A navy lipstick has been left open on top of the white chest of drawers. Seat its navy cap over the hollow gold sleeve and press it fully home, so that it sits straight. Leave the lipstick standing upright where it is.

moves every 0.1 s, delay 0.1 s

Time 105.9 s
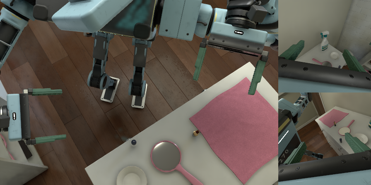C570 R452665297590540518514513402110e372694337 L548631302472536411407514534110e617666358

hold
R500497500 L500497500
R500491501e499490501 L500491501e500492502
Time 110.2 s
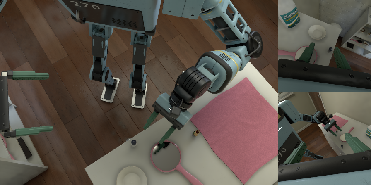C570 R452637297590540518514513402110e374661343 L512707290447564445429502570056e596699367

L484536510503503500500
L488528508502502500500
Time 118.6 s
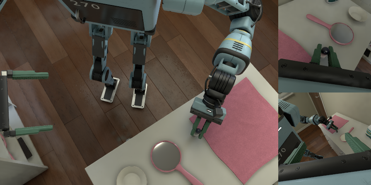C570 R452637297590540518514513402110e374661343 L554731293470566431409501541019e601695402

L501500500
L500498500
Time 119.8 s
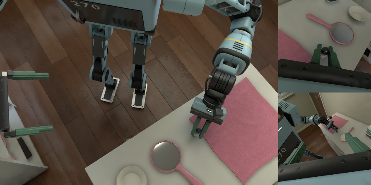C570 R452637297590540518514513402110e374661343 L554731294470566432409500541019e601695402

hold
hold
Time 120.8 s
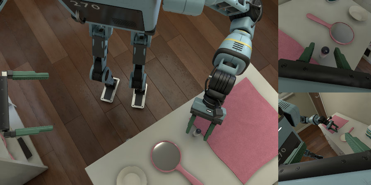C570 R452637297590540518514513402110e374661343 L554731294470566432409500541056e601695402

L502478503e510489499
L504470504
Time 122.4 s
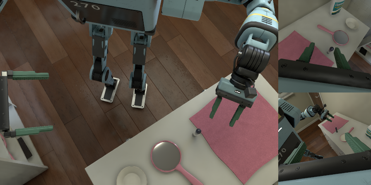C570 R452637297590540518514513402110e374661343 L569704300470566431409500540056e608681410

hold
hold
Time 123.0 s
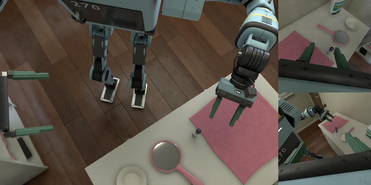C570 R452637297590540518514513402110e374661343 L569704300470566431409500540056e608682410

hold
hold
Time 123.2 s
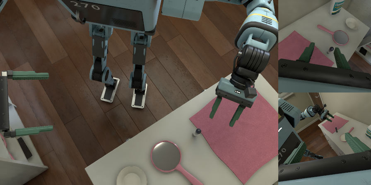C570 R452637297590540518514513402110e374661343 L569704300470566431409500540056e608682410

hold
hold
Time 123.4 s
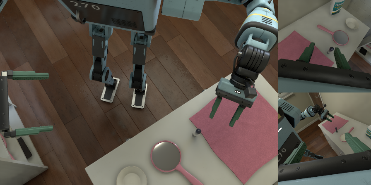C570 R452637297590540518514513402110e374661343 L569704300470566431409500540056e608682410

done
